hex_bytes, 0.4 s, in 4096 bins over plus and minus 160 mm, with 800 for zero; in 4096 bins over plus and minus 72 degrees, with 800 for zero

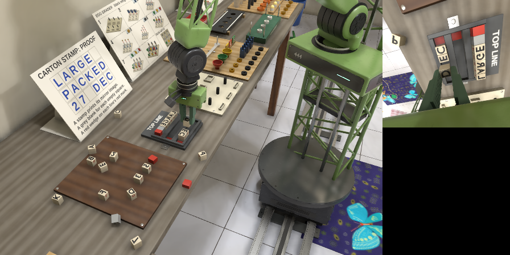R -12 737 906, 0 100 0, -90 0 43, 21. Base. Camera 1611, 0 64 77, 100 0 0

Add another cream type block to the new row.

7F67FE81E800800800E4F800800800
